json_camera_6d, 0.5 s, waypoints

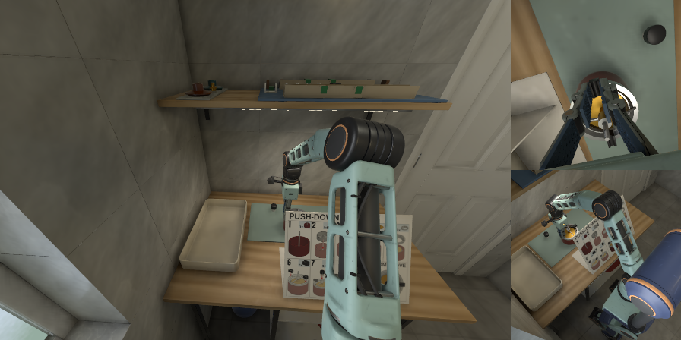R 142 200 788, 0 85 52, 6 -52 85, 15. Base. Camera 687, 0 -86 -52
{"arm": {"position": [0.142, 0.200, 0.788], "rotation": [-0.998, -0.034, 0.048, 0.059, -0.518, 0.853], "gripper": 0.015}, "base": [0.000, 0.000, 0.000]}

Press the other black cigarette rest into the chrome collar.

{"arm": {"position": [0.142, 0.215, 0.797], "rotation": [-0.998, -0.034, 0.048, 0.058, -0.515, 0.855], "gripper": 0.000}, "base": [0.000, 0.000, 0.000]}
